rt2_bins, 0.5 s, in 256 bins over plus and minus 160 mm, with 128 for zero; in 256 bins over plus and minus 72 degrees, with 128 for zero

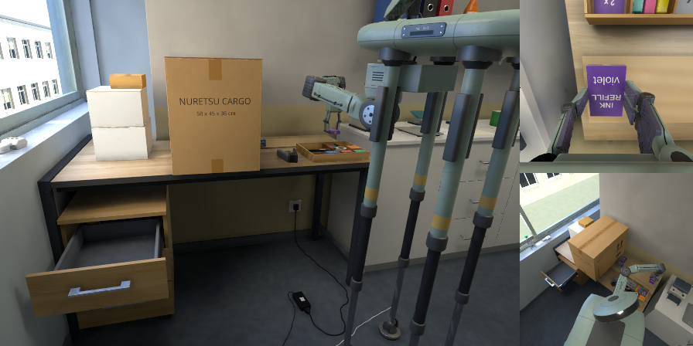R 763 -306 843, 2 0 -100, 30 95 0, 57. Base. Camera -552 1018 1194, 79 -51 -33, -53 -85 2

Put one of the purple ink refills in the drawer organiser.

0 44 157 132 128 128 128 146 128 128 128
